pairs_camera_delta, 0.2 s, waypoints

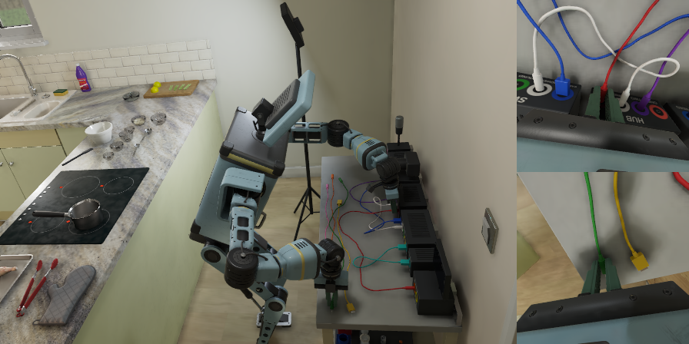R 254 449 1531, 10 91 41, 97 0 -23, 11. L 567 154 1859, 27 82 50, 14 -55 82, 11. Base. Camera 1239, -13 -84 -53

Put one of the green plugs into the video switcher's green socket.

R: position x=+0 y=+1 z=+0 rotation rx=+0.0 ry=+0.0 rz=-0.1 grip=-11 | L: position x=-1 y=+1 z=+0 rotation rx=+0.0 ry=+0.1 rz=-0.1 grip=-11 | base forward=+0 left=+0 turn_left=+0.0
